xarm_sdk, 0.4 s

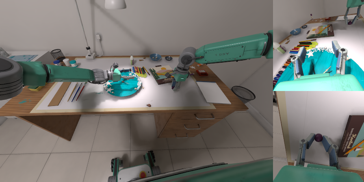R 499 -336 60, 1 0 -100, 99 -13 1, 24. L 643 -63 102, 26 -94 -22, -96 -27 0, 76. Base. Head -10 48. Camera 122 -16 496, 66 -11 -74, -17 -99 0
right.set_servo_cartesian([499.5, -336.2, 59.6, 179.7, -0.1, 82.5])
right.set_gripper_position(173)
left.set_servo_cartesian([643.0, -62.8, 102.0, 179.4, -77.0, -73.6])
left.set_gripper_position(557)
base.move(0.0, 0.0, 0.0)
head.move(-9.8, 47.7)

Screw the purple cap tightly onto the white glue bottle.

right.set_servo_cartesian([514.8, -318.3, 137.2, 180.0, -0.1, 127.3])
right.set_gripper_position(3)
left.set_servo_cartesian([643.4, -62.7, 102.3, 179.4, -77.0, -73.6])
